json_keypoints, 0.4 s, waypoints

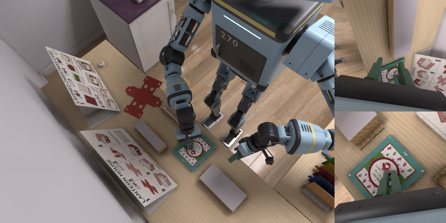R 479 97 836, 22 37 -90, 87 -50 1, 7. L 395 288 922, 50 -16 -85, 81 -26 53, 40. Camera 705 331 1974, -22 -36 -91, -73 68 -10
{"right": {"points": [452.7, 52.7, 944.4, 467.1, 103.7, 835.9, 490.7, 90.1, 836.1]}, "left": {"points": [334.9, 307.4, 1024.3, 419.4, 280.6, 938.0, 370.9, 296.3, 906.4]}}

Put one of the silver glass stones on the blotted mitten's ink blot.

{"right": {"points": [452.8, 52.5, 945.3, 464.2, 105.4, 836.8, 493.9, 88.3, 837.0]}}
